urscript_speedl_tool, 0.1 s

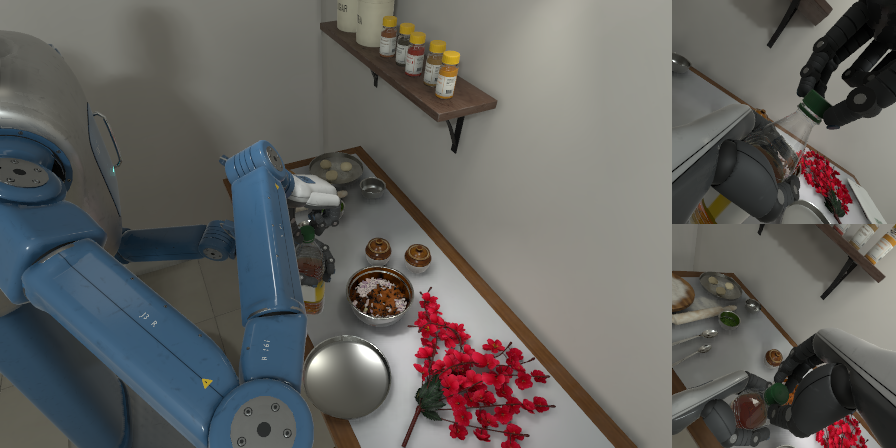R -64 678 724, 0 100 1, 72 -1 70, 30, tips 21 41 177, 34 95 178, 9 91 178, -14 57 94, -30 55 84. L -38 807 693, 68 27 -68, -71 2 -70, 27, tips 26 -45 171, 30 -100 175, 6 -88 175, -17 -99 172, -40 -119 156. Camera 958, 0 67 74, 100 0 0

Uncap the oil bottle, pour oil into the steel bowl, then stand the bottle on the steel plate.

speedl(in_tool([0.000, 0.000, 0.000, 0.00, 0.00, 0.00]), a=5) # right
rq_move(228) # right
set_thumb([0.001, 0.066, -0.028]) # right
set_index([0.000, -0.037, -0.010]) # right
set_middle([0.000, -0.036, -0.017]) # right
set_ring([0.001, 0.001, -0.018]) # right
set_little([0.000, 0.000, 0.000]) # right
speedl(in_tool([0.000, 0.000, 0.000, 0.00, 0.00, 0.00]), a=5) # left
rq_move(232) # left
set_thumb([0.000, 0.000, 0.000]) # left
set_index([0.000, 0.000, 0.000]) # left
set_middle([0.000, 0.000, 0.000]) # left
set_ring([0.000, 0.000, 0.000]) # left
set_little([0.000, 0.000, 0.000]) # left
